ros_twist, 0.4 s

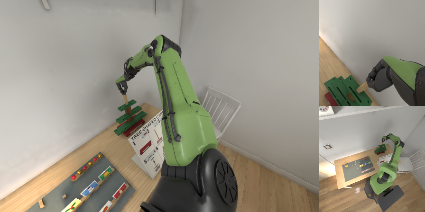R 610 -497 340, 0 1 -100, 99 13 0, 0, tips 15 42 123, 24 50 126, 6 51 125, -10 41 60. Base. Head -60 39. Camera 92 -75 723, 39 -68 -63, -87 -49 0

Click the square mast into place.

twist: {linear: {x: -0.007, y: 0.017, z: -0.007}, angular: {x: 0.00, y: 0.03, z: 0.01}}
gripper: {position: 0.000}
thumb: {thumb_x: 0.006, thumb_y: 0.052, thumb_z: -0.026}
index: {index_x: -0.008, index_y: -0.025, index_z: -0.013}
middle: {middle_x: -0.001, middle_y: -0.026, middle_z: -0.016}
ring: {ring_x: 0.000, ring_y: 0.000, ring_z: 0.000}
cmd_vel: {linear: {x: 0.000, y: 0.000}, angular: {z: 0.000}}
head: {pan: 0.00, tilt: 0.00}
